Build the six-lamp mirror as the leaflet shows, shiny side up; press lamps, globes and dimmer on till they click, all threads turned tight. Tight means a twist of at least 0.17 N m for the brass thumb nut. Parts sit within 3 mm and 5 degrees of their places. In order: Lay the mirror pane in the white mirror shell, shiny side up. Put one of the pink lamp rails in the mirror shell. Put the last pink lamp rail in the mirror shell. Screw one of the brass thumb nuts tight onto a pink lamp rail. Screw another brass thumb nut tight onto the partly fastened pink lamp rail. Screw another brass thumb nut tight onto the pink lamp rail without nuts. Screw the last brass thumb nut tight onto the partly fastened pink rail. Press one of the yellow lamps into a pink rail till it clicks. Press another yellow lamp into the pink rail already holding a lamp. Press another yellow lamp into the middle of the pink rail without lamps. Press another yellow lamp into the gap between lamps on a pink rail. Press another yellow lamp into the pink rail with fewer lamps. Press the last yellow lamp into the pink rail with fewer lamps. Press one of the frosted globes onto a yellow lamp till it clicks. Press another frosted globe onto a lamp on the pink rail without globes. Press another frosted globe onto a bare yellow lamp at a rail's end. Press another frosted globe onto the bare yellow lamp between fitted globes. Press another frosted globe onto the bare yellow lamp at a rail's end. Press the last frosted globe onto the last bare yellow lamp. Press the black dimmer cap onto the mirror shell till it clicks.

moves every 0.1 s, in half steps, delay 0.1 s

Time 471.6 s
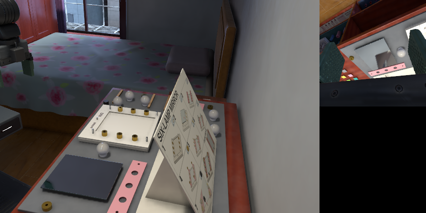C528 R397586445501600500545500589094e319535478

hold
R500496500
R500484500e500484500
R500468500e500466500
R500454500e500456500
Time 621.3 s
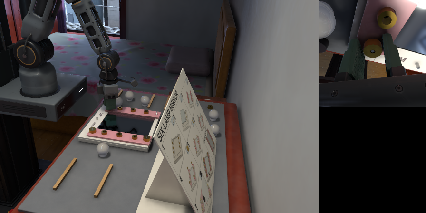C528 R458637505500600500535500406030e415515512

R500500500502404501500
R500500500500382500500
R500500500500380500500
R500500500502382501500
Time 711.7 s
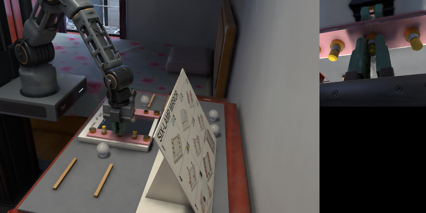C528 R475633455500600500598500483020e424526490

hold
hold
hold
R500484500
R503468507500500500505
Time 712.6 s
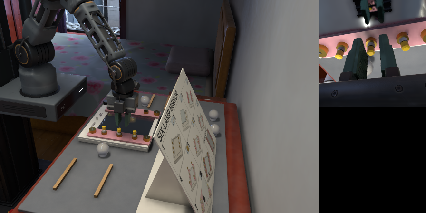C528 R480627465500600500598500483025e424523497

R565498615
R565500615
R565502615
R565502615
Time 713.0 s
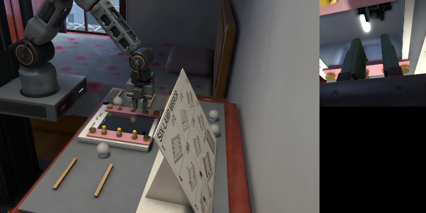C528 R495627492500600500598500483025e431525507

R567502616
R565502615
R565502615
R565502615500500500500
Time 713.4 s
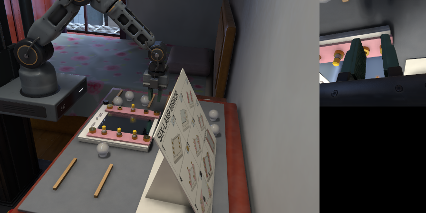C528 R507627514500600500598500483025e438531518

R567502616
R564506610
R549514584
R534520556
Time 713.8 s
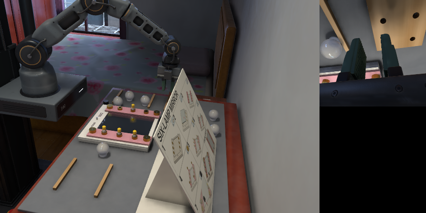C528 R521628538500600499598500483025e447541528

R521518534
R514514523
R505506510
R501502503
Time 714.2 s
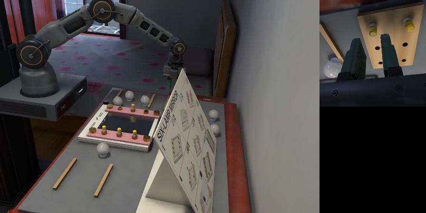C528 R524631545500600500598500483025e449546531

hold
hold
R501514498
R501530498
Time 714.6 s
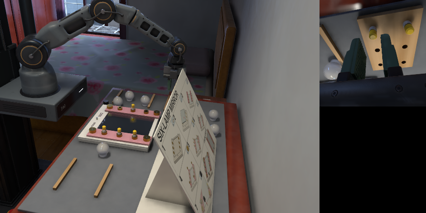C528 R525632545500600500598500483025e449546531

R500536500
R500530500
R498522499
R500516500500500500481
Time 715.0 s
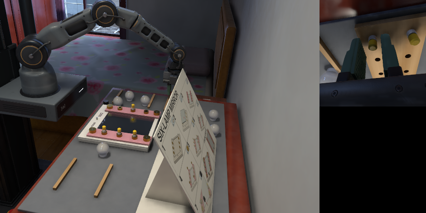C528 R525638545500600500598500483025e451549531

hold
R500502500
hold
hold
